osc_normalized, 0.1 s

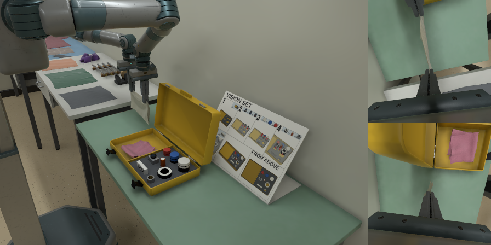R 544 -52 151, 1 0 -100, -99 11 -1, 2. L 560 128 151, 1 0 -100, -99 11 -1, 2. Base. Camera -88 -1262 743, 52 72 -47, 81 -58 1

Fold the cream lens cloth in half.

[-0.068, 0.007, -0.001, 0.000, 0.000, 0.000, 1.00, -0.070, 0.007, 0.001, 0.000, 0.000, 0.000, 0.93, 0.000, 0.000, 0.000]
